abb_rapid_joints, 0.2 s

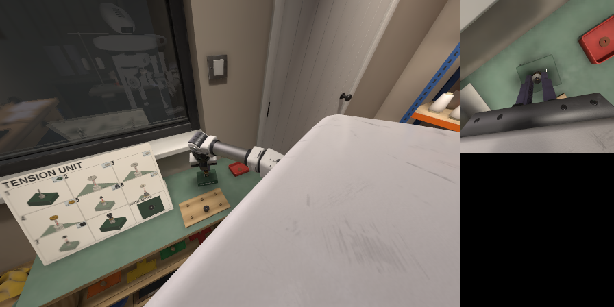R joints 95 97 -94 103 -103 71 -125, 666 -402 86, 27 -26 -93, -68 -73 0, 18. Torso joints 606. Base. Camera 225 -66 610, 50 -60 -62, -76 -64 0
MoveAbsJ [94.6,96.6,-94.4,103.2,-102.7,71.2,-124.9], vmax, fine, tool0;
g_MoveTo 18.0;
Set_torso [606.4];
Set_base [0.0,0.0,0.0];

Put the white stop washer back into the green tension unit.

MoveAbsJ [94.6,96.3,-94.8,103.2,-103.2,70.8,-124.7], vmax, fine, tool0;
g_MoveTo 14.2;
